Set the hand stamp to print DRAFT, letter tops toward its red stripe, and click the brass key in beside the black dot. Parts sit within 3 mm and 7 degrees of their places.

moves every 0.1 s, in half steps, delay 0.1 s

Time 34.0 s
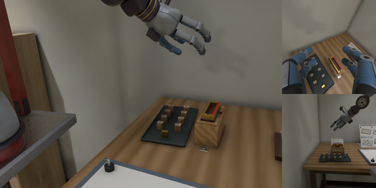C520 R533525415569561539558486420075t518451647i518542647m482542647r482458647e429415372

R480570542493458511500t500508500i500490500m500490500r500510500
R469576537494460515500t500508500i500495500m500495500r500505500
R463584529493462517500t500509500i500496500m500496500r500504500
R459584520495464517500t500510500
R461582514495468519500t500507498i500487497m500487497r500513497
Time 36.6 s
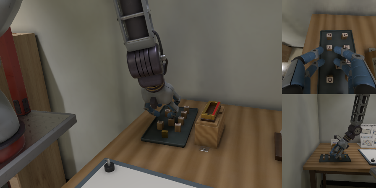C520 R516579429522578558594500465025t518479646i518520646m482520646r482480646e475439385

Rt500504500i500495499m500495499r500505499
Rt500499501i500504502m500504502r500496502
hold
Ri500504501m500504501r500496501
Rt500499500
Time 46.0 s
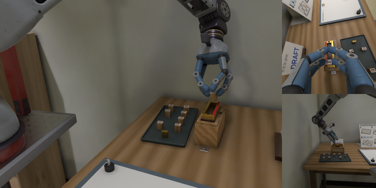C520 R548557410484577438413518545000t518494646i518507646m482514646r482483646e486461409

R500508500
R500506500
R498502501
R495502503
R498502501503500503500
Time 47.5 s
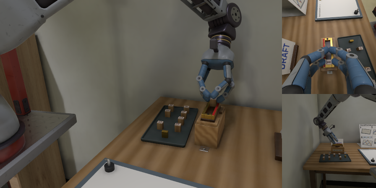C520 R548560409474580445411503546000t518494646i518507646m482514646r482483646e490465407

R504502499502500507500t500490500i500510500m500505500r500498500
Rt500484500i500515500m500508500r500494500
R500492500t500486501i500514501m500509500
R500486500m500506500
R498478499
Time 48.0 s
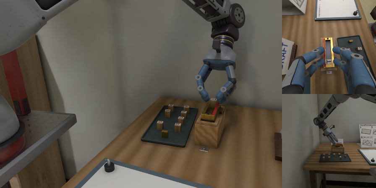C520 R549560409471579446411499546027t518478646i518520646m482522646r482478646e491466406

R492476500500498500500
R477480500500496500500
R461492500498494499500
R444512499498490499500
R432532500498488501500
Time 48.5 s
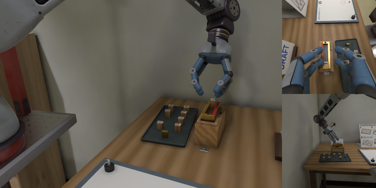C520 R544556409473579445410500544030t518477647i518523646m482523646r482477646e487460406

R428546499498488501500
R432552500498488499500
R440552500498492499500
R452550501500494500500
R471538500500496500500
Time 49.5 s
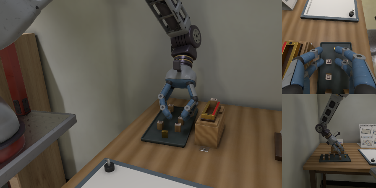C520 R523574409480578441405500532030t518477647i518523646m482523646r482477646e481456411

R500504500t500503500i500497500m500497500r500503500
R501510498t500503499i500497499m500497499
R503516497t500507498i500491498m500491498r500508498
R503520497500498500500t500501500i500499500m500499500r500501500
R502520499t500502500i500498500m500498500r500503500
R500518500t500498501i500503501m500502501r500498501
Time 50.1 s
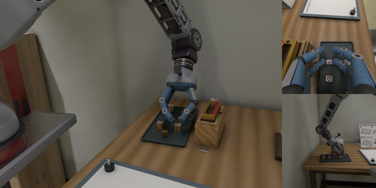C520 R523577408480578440405500532019t518482645i518517645m482518645r482483645e482458412

R500514500i500502501m500501501
R500508500
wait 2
Rt500501500i500498500m500498500r500501500
Rt500505500i500495500m500495500r500504500
hold
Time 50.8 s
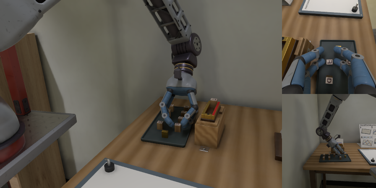C520 R523580408480578440405500532023t518481646i518519647m482519647r482481646e483459412

Rt500505500i500495500m500495500r500504500
Rt500505500i500495500m500495500r500504500
Rt500504500i500495500m500500499r500499500
Rt500505500i500495500m500500499r500499500
Rt500505500i500495500
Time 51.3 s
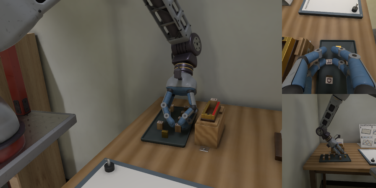C520 R523579408480578440405500532008t518488646i518512647m482515647r482484647e483459412

Ri500495500
Rt500505500i500495500
Rt500502499i500496498m500496499r500505498
Rt500505497i500491495m500490497r500511496
Ri500492495m500491497
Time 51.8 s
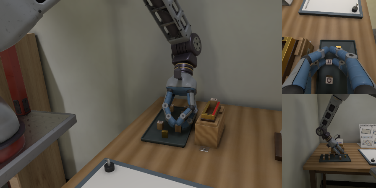C520 R523580408480578440405500532000t518494647i518507647m482516646r482483647e483459412

R500488500t500501499i500497498m500496499r500504499
R502474501499496502500i500498499r500504499
R504454499499484502500
R508438500501472502500
R513426499501460502500
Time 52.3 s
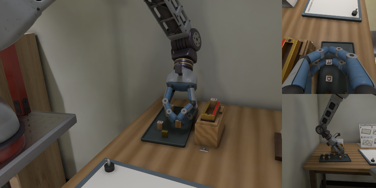C520 R524574408483578439404500527000t518493646i518506646m482515646r482484646e481456412

R517426498499448504500
R519428497499436504500
R523434498499428504500
R523452498499424504500
R523470500496422505500
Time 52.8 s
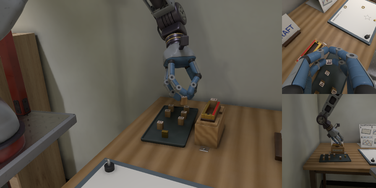C520 R530555408512578438403496477000t518493646i518506646m482515646r482484646e467440407

R523486500496420505500
R525496501497420503500
R523500500498420501500
R523502500498420501500
R523500500498420501500
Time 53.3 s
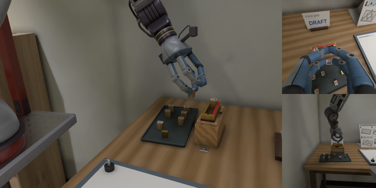C520 R537551408548577459443491418000t518493646i518506646m482515646r482484646e457431399

R521500499498422501500
R516500500498432501500
R514502502498444501500
R512500501498450499500
R510500501498458499500
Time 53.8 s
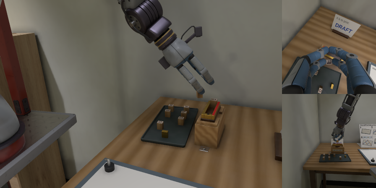C520 R543551410563577494505488401000t518493646i518506646m482515646r482484646e454426389

R508500500498466499500
R508500500498472499500
R506498500500474500500
R506498502501474498500
R506500502499472498500
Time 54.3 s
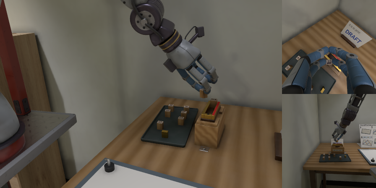C520 R545551410563577512535486407000t518493646i518506646m482515646r482484646e455425383

R508500502498472499500
R508500500498474499500
R506500500500474500500
R504500501500472500500
R504500501498472499500
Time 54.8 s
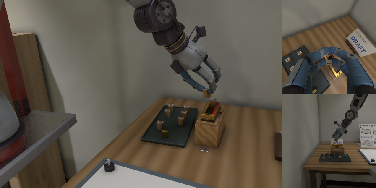C520 R546551411559577526556484419000t518493646i518506646m482515646r482484646e457426379

R506502502498472499500
R508502500499466498500
R509504498499458498500
R507506498498458499500
R506510500498462499500
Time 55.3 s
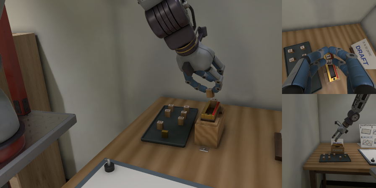C520 R548551411550576541577482439000t518493646i518506646m482515646r482484646e461427375

R504510499501472498500
R502510499500484500500
R500506500500494500500
hold
R500500500
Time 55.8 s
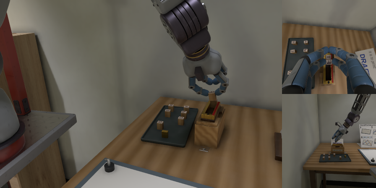C520 R549554411541577550588481457000t518493646i518506646m482515646r482484646e466430373

hold
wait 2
R502502501502500501500
R504506501503498503500
R502512501
R500514500
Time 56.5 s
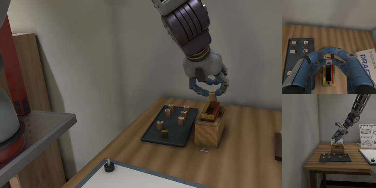C520 R549554411540576551588482457000t518493646i518506646m482515646r482484646e467431372

R499514502
R501512502
R500508500
R500506500
R498504501
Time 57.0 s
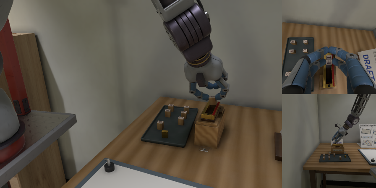C520 R549558411540576551589483457000t518493646i518506646m482515646r482484646e470433373

R495502503
R498502501503500503500
R502504501506500508500
R509510498510500515500
R511510497513500520500
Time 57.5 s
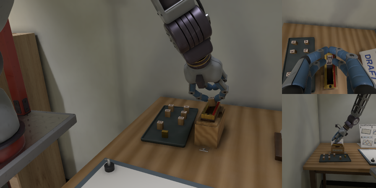C520 R549559412538576553589486457000t518493646i518506646m482515646r482484646e471433372

R507508496510500515500
R502502499
hold
hold
hold
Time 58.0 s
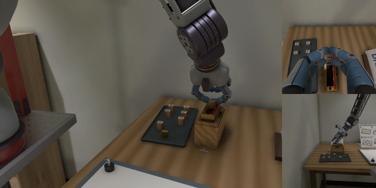C520 R550560411530576558590498456000t518493646i518506646m482515647r482485646e475436371

R502502499501500504500
R505504497504500507500t500497500i500502500m500499499r500501499
Rt500490501i500510501m500504500r500496500
R500500500501500502500t500485501i500516501m500507500r500493500
R500492500m500508501r500493501
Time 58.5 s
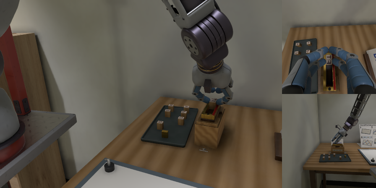C520 R551561411528576559590502456003t518490646i518509646m482516646r482483646e476437370

R500486500t500493500m500505500
R499478502r500498500
R496476505
R492478521500498500500
R486484538500496500500
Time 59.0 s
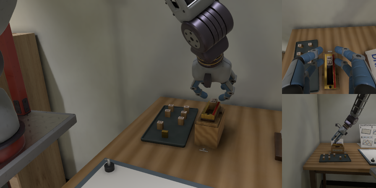C520 R550556411527576559590502456029t518477647i518522647m482523646r482477647e474435370

R477496554500492500500
R471508567501492498500
R469524576501492498500
R468536580499492498500
R469548576498492499500
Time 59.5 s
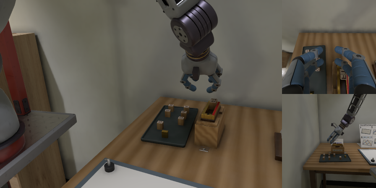C520 R544557426524576561592501462030t518477647i518523647m482523646r482477646e472434377

R470552571500492500500
R478552558502492499500
R482548543501494498500
R489538524
R495526511
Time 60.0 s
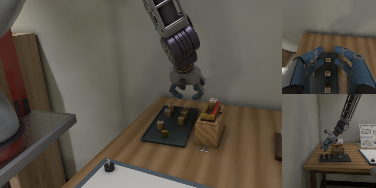C520 R537570443521576562595500468030t518477647i518523647m482523646r482477646e477441389

R499512504
hold
hold
R500504500t500502500i500498500m500499500r500501500
R502510501
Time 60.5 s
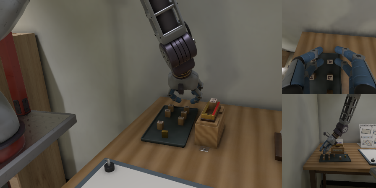C520 R536573445521576562595500468030t518477647i518523647m482523646r482477646e479444390

R502516501t500505499i500493498m500493499r500507499
R500518500t500501500i500498500m500499500r500501500
R500518500t500501500i500498500m500499500r500501500
R500518500i500502501
R500514500
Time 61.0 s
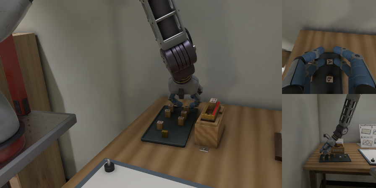C520 R537578445521576562595500468023t518480647i518519646m482520646r482480646e481446391

R500508500i500501500
hold
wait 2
Rt500503500i500496500m500497500r500502500
Rt500505500i500495500m500496500r500504500
Rt500505500i500495500
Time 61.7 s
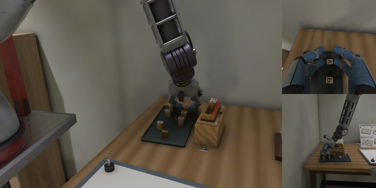C520 R537579445521576562595500468022t518481647i518519647m482520646r482480646e483447392

Rt500505500i500495500m500496500r500504500
Rt500505500i500495500m500496500r500504500
Rt500505500i500495500m500496500r500504500
Rt500505500i500495500m500501500r500499500
Rt500505500i500495500
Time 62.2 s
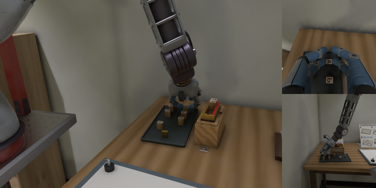C520 R537579445521576562595500468005t518490647i518511647m482516647r482484647e483447392

Rt500505500i500495500
Rt500501499i500498499m500497499r500503499
Rt500504497i500493496m500490497r500510497
Rt500508496i500487494m500484495r500516495
R500494500m500486495r500514495
R500484500t500502500i500496499m500494499r500506499
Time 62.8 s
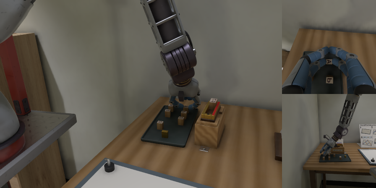C520 R537579445521576562595500468000t518494646i518506646m482515646r482485646e483447392

R502468494t500502499m500494498
R503452488501502498500t500502499i500497498
R507440475501504496500r500506498
R512432458500504494500
R516430440498504493500t500502499
